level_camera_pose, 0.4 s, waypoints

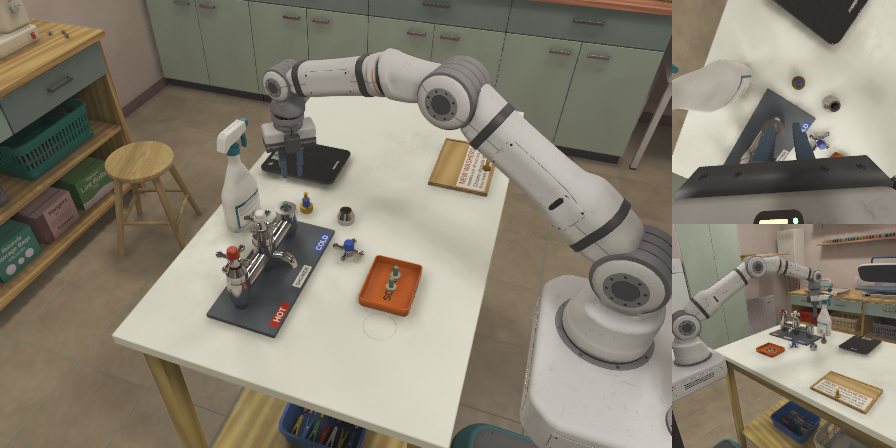R -112 727 1011, -1 100 0, 96 1 28, 24. Base. Camera 900, -1 66 75, 100 1 0
R472682503499600500596501528024 B500500500

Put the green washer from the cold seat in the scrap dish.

R468686493499600500594501533024
